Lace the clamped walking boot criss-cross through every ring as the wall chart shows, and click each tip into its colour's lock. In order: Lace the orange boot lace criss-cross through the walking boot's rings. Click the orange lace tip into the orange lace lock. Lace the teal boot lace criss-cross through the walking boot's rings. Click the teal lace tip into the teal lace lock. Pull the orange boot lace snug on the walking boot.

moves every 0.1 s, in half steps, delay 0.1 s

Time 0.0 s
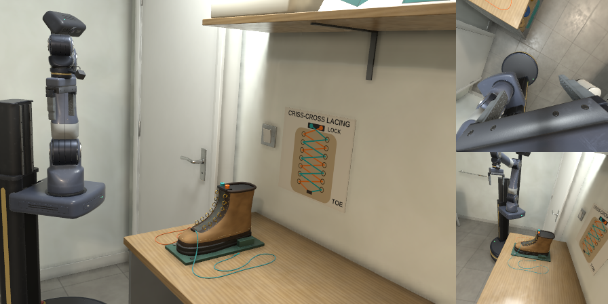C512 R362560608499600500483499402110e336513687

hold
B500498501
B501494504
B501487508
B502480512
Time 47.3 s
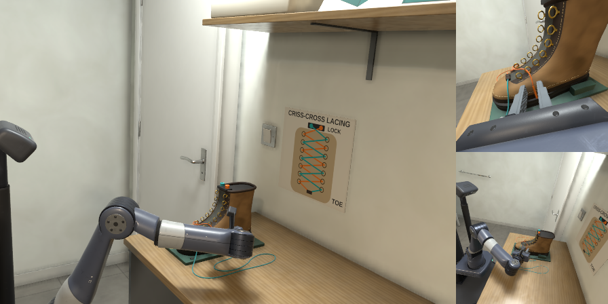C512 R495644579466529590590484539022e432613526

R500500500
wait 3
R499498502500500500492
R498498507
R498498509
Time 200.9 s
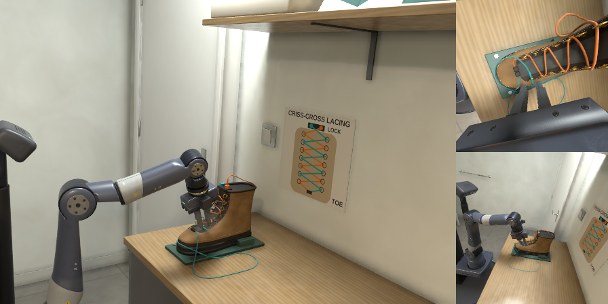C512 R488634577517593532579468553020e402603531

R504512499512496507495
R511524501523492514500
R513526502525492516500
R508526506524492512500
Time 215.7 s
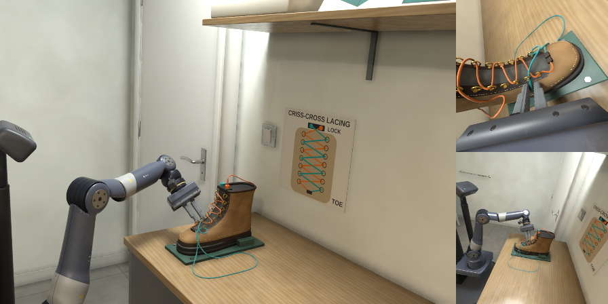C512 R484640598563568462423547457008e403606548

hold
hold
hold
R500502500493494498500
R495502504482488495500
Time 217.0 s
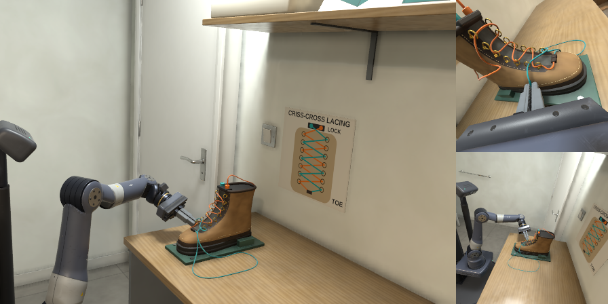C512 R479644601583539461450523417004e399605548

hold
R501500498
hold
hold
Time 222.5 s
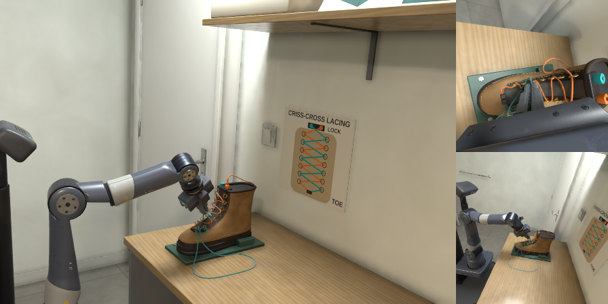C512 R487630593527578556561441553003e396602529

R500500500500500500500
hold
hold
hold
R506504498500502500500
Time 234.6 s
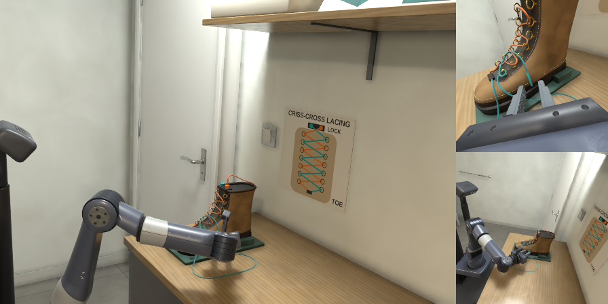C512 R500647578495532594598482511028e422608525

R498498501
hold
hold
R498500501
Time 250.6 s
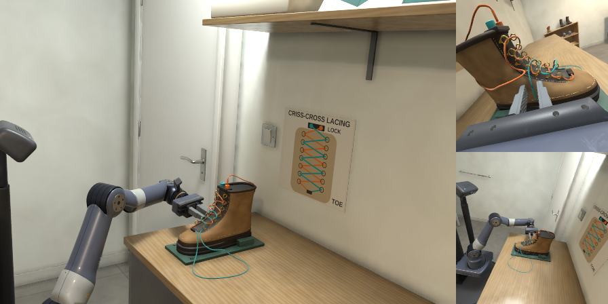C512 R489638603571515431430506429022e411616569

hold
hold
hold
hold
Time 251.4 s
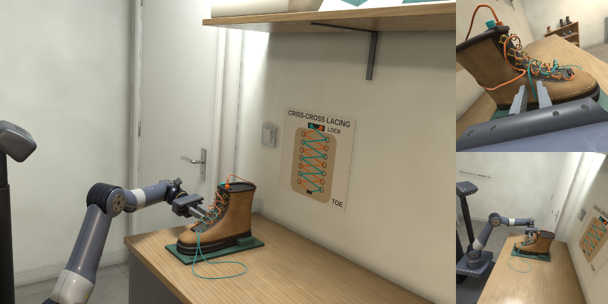C512 R489638603571515431430506429022e411616569

R506500492
R507500494
hold
hold
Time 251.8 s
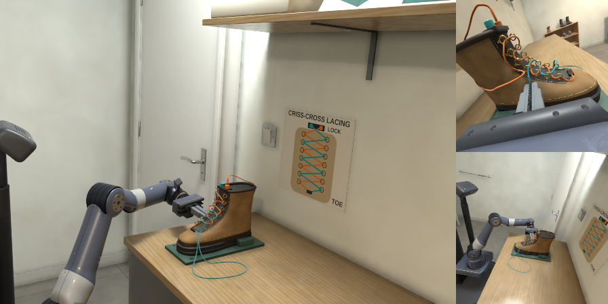C512 R490638603571515431430506429004e411616569

hold
R498498501499496502500
R490494507496492507500
R476484511492480521500
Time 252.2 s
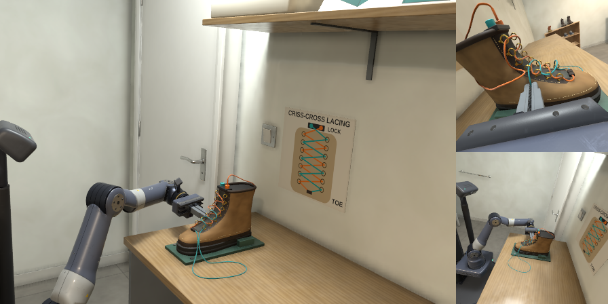C512 R490638603572516432431504428003e411615569

R467478514488468537500
R463474515486458546500
R464474512485454548500
R465472510482454547500
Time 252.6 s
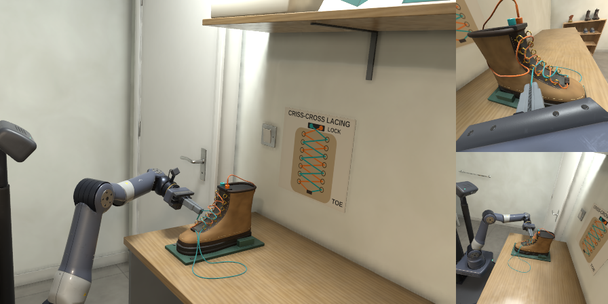C512 R482633607581535453459477412003e402608557

R467472509480452547500
R471472506480450545500
R475470501479450542500
R482468497478448538500
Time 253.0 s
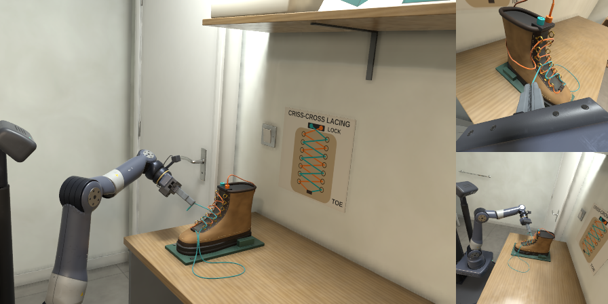C512 R476627609579555473499458409003e398605548

R485466492475444534500
R488466489475442530500
R492464486475440528500
R495464483475440522500
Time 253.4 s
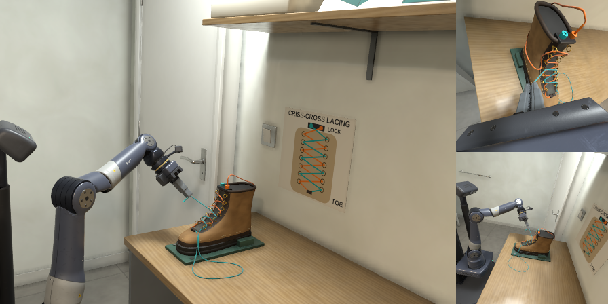C512 R473621607570571494546448428003e396603540

R498468480477438513500
R504470478480436504500
R511472474482436497500
R515474473487436489500
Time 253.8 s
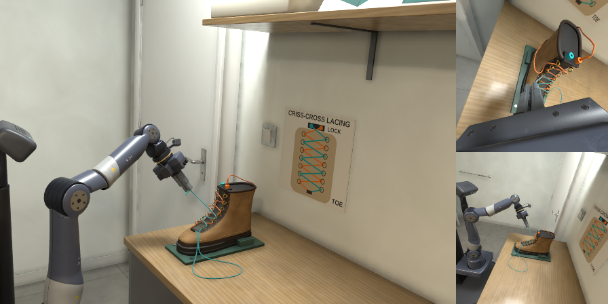C512 R473613602562577515578443473003e393602531

R519480472489434482500
R524494474493436475500
R529508479499440473500
R527516486503452474500
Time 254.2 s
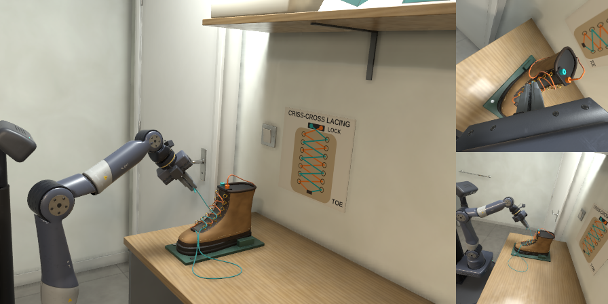C512 R477611597561570537573432510003e387602523

R524518491504464478500
R521520494505472480500
R521522494505474482500
R519520494505476482500
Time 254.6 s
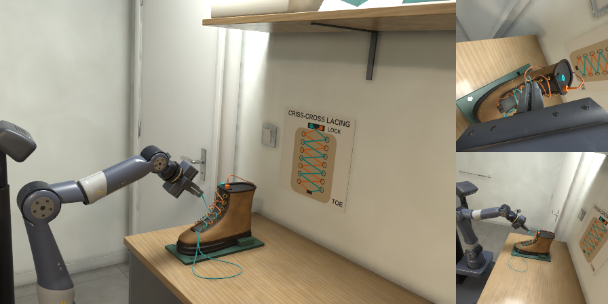C512 R483616595558558557554420527003e379603520

R520518496506478484500
R520518498504478486500
R520520498504480484500
R525522501504480484500
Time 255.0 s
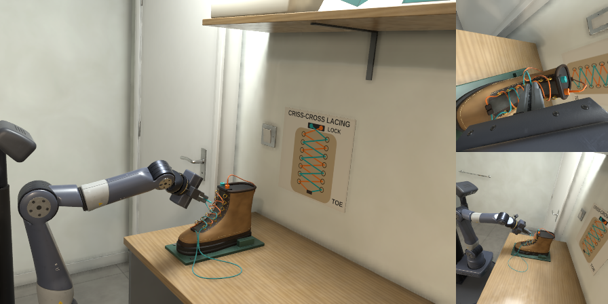C512 R487620595554550567541414531003e379603521

R526522505504482486500
R523516508504490493500
R514510506501496498500
R507502502
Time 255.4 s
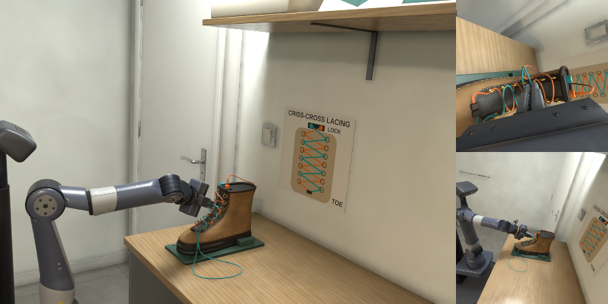C512 R492625596551544574530410532003e384602524

R502500501
R500500500
hold
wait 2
R504502499500502500500
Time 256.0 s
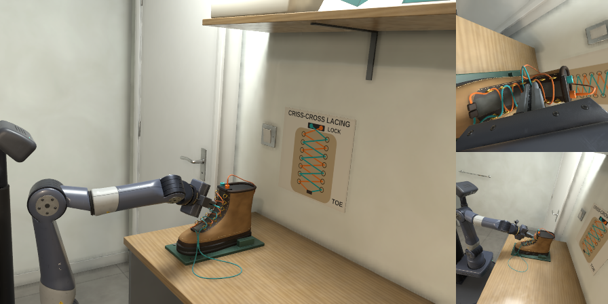C512 R493625597551544574530410533003e384602524

R508504500502504501500
R510504497502500501500
R510500493502498501500
R510498491502496501500
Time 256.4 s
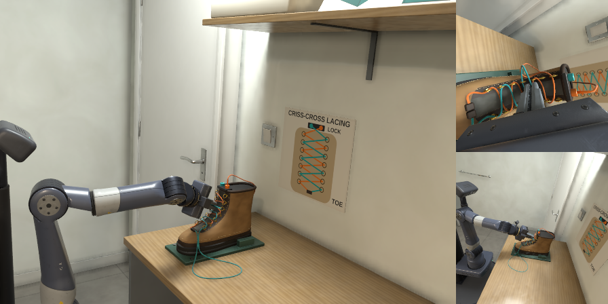C512 R495625596551543574531410531003e386602525

R509500493
R505500496500498500500
hold
R499500498
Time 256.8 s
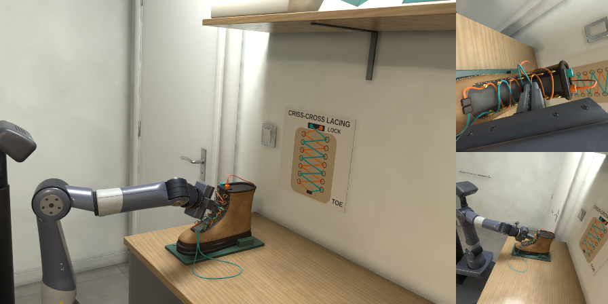C512 R496625595549543576531410531003e387602525

hold
hold
R506502500498516499500
R514504498495530497500
R515502496496534495500
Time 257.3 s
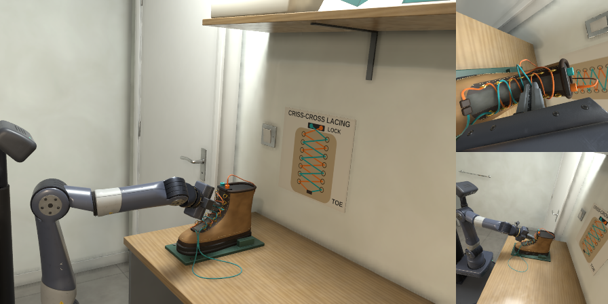C512 R497626595555544571533410530003e386602525

R514500492499530496500
R510498493499518498500
R507500494501506502510
R501500498502502501500
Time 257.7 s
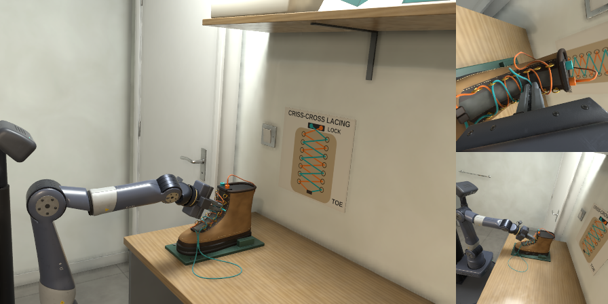C512 R499626594567543560536410525004e384602523

hold
hold
hold
hold
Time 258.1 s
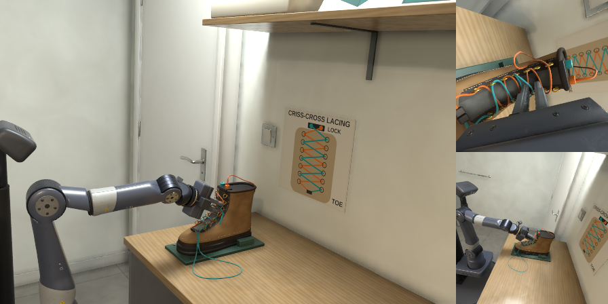C512 R499626594568543560536410524013e383602523

hold
hold
hold
hold
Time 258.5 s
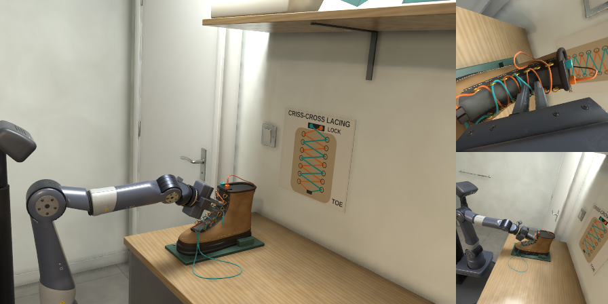C512 R499626594568543560536410524013e383602523

hold
hold
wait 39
R494496493
R487490485
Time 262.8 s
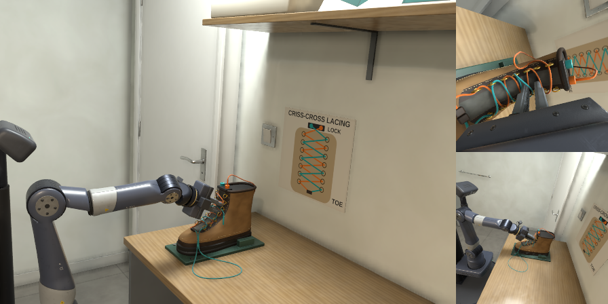C512 R499626594568543560536410524013e383602523

R486488475500498500500
R495492468501496502507
R507498467502494501500
R515502473502494501500
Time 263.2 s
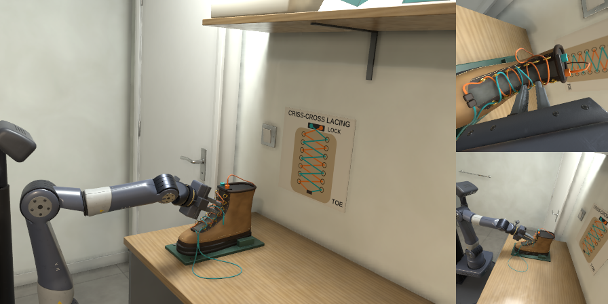C512 R497624588566543561536410524021e380603522

R512504484502496501500
hold
hold
hold
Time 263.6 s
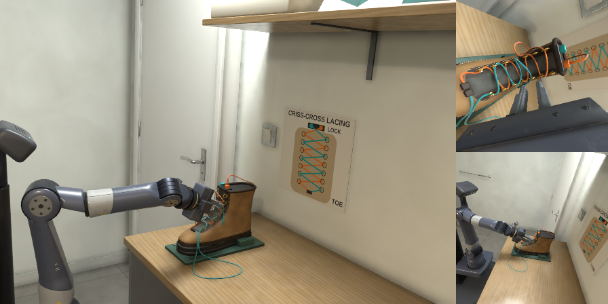C512 R499625585564543564536410524020e381603523

hold
R504502499507496517504
R505508496512492536500
R509514495519490551500
R510516497522488560500
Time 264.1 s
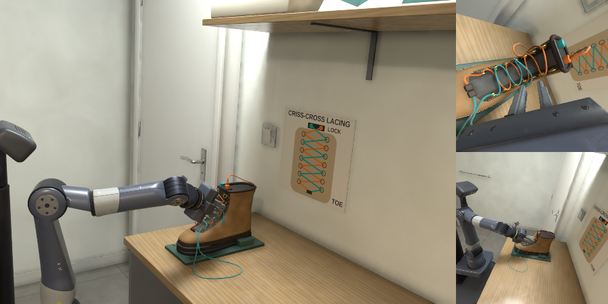C512 R500626585550550571556419518024e389602526

R510516497523486564500
R509514495525486564500
R507512496525488564500
R505510496525488564500
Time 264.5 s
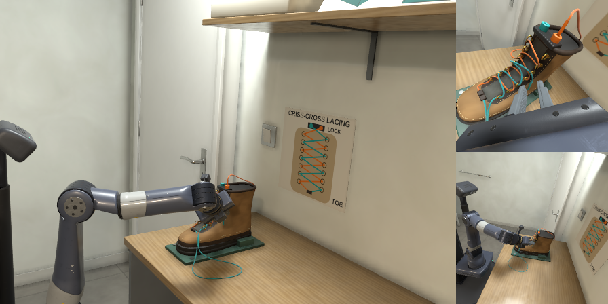C512 R502630584517552583587452512024e408604528

R505510496525486564500
R505510496524486562500
R503508497520488555500
R503504497516492541500
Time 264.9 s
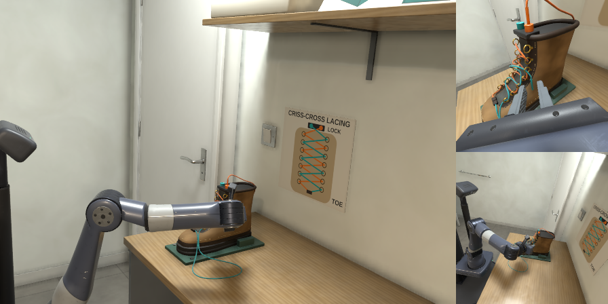C512 R503632583488538592599493516024e426610527

R502502499509496523500
hold
hold
hold
hold
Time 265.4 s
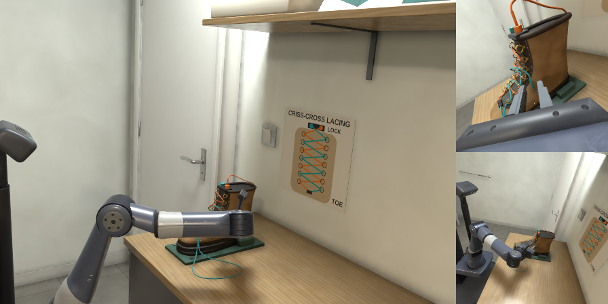C512 R504632583483533593598502517024e430611527

hold
R497506505503492503490
R495512510506484505500
R494516514504484505500
R492514515504488505500
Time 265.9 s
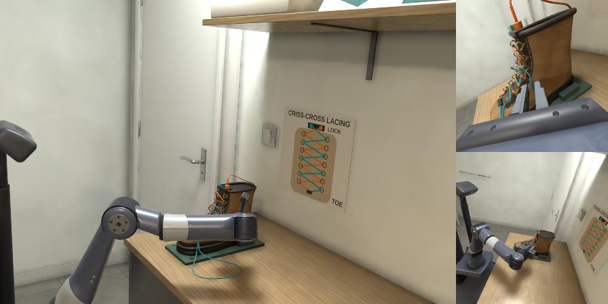C512 R503634585474530592596505526014e434614528

R494510514503492503500
R495504512
hold
R496500501
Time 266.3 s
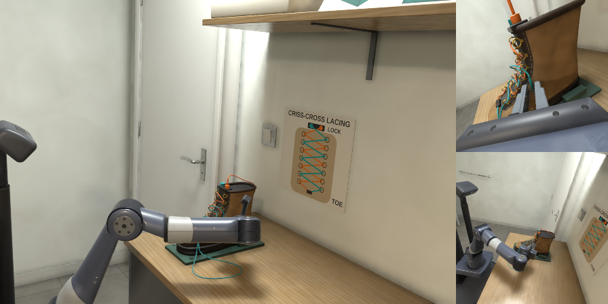C512 R502636588470528591595506529014e436615529

R498500501500500500486
hold
hold
hold
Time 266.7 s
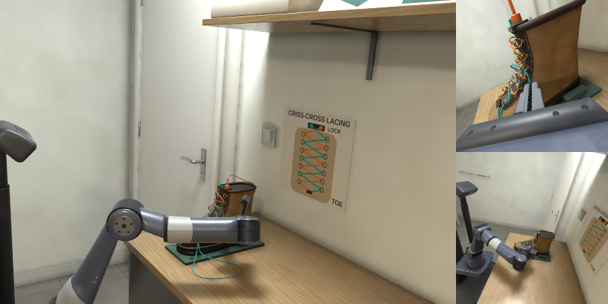C512 R502636588470528591595506529004e436615529

hold
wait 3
R500502494500504494500
R504508486501510487500
R506514477500516479500
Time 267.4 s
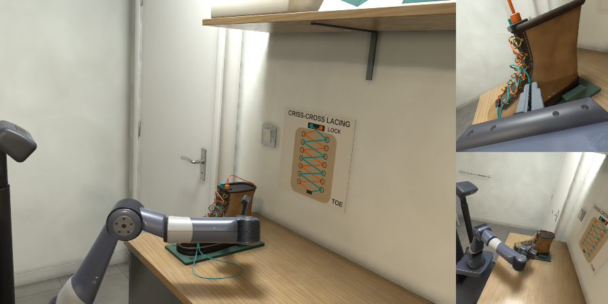C512 R503637587473529592596503527003e434614528

R505522474499518475500
R504526478498518478500
R504524484499516482500
R504518493499510488500
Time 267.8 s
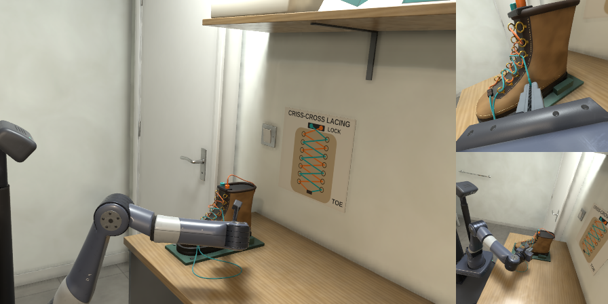C512 R504641583488532594598488516003e427610527

R502512499498506494525
R501506502499502498500
hold
hold
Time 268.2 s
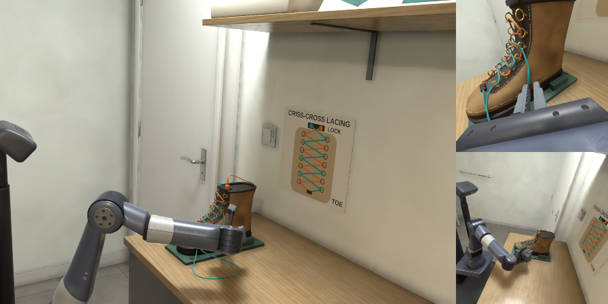C512 R504644582495533594598482511015e425609526

hold
hold
R498496501
R499484504
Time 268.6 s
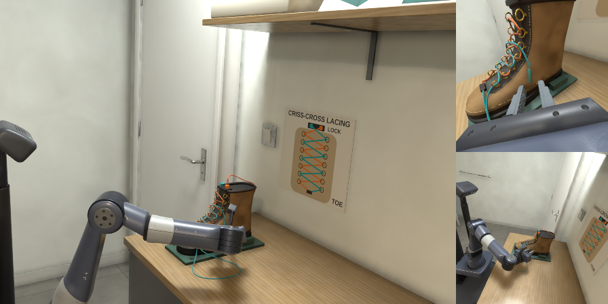C512 R504644582495533594598483511028e425609526

R498474507
R499480504
hold
hold
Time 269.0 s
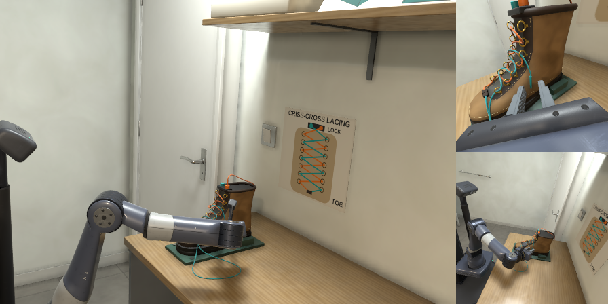C512 R504640583495533594598483511028e424609527

hold
R497492503506492507494
R498482509511484518500
R500476515516478527500
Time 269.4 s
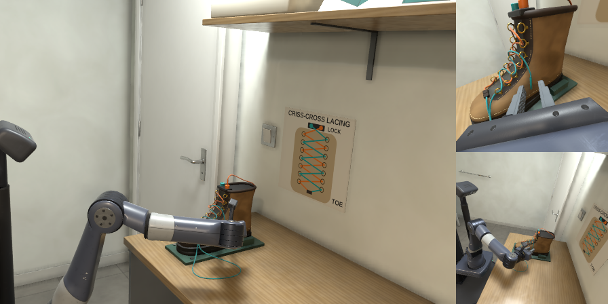C512 R504639584490530595598486515024e428611527

R496474516517476530500
R496478516516478527500
R497482511512484519500
R497490505
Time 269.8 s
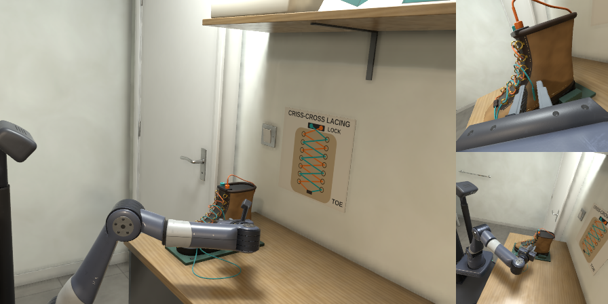C512 R504634587472516594596502528022e437615528

R498496501503496503500
hold
R500500500500500500500
hold
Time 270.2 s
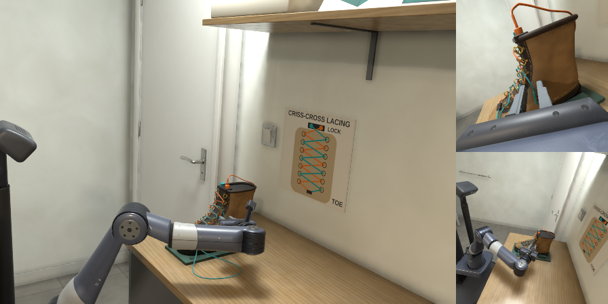C512 R504633588467512594594506533022e440617529

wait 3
R498498501
hold
hold
R498498499
hold
R498498501500500500492
R497500503
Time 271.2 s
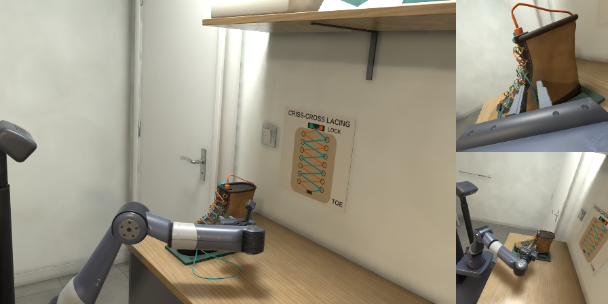C512 R504633588467512594594506532022e439617529

R495502506
R495504506
R495504506
hold
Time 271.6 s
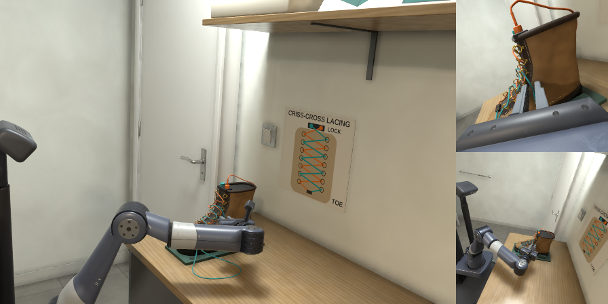C512 R503634589467512594594505532014e439617529

hold
R496502501500500500486
hold
R499502502
hold
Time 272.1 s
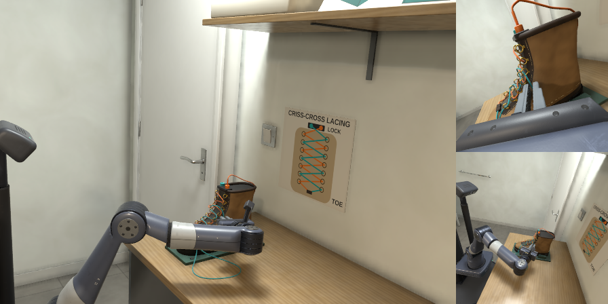C512 R503634589467512594594505532002e439617529

hold
hold
hold
R501500504
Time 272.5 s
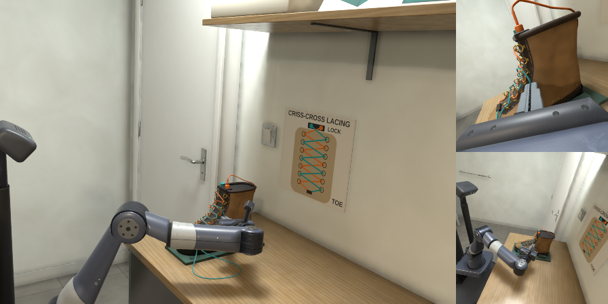C512 R503634589467512594594505533002e439617529

R503498495498504501500
R504496486495508506500
R504490472484520515500
R504484463474534524500
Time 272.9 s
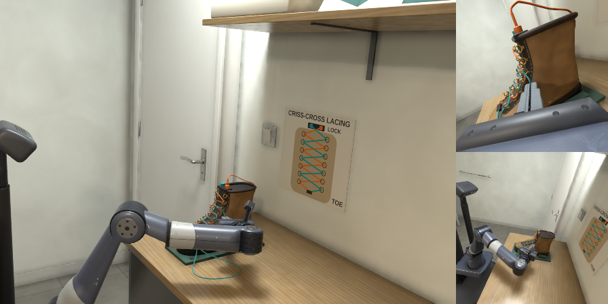C512 R504634587471514595596510528002e436615528

R499480461469542530500
R499482461466544535500
R499480461464546535500
R500480463464548535500
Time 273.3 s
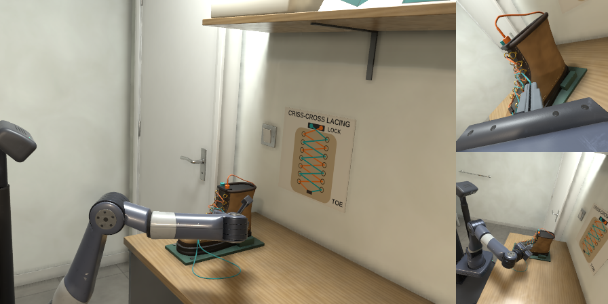C512 R504630580493530595595533497002e424609526

R496478466469550536500
R493476469471552537500
R489476476475554536500
R484474482479554535500
